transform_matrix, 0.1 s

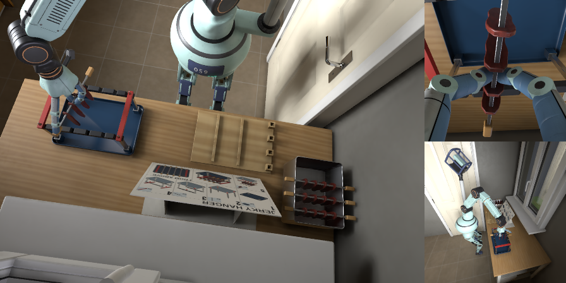R 371 -388 214, 8 0 -100, 55 83 5, 71, tips 0 -10 147, 7 5 147, -97 56 127. Base. Camera 689 14 993, -32 6 -95, -14 99 10
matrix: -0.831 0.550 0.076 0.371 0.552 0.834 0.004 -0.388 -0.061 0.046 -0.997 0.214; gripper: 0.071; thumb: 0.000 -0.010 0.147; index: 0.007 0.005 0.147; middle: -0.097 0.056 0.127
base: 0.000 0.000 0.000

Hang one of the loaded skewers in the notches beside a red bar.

matrix: -0.872 0.483 0.075 0.372 0.485 0.875 0.002 -0.425 -0.065 0.038 -0.997 0.190; gripper: 0.057; thumb: 0.000 -0.007 0.145; index: 0.003 -0.001 0.144; middle: -0.098 0.056 0.126
